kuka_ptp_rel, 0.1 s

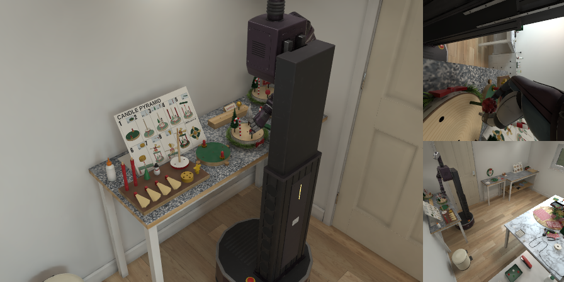R joints 16 54 -93 99 6 5 -42, 215 -98 879, 56 31 -77, -50 87 -1, 15, tips 13 19 105, 13 57 106, 5 37 56, -8 35 49, -18 34 45. Torso joints 910. Base. Camera -874 1145 1949, 61 -55 -57, -67 -74 -1

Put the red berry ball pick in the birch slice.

PTP_REL {A1 -0.18, A2 -0.30, A3 0.09, A4 -0.70, A5 -0.05, A6 0.40, A7 -0.05}
GRIP(0.8)
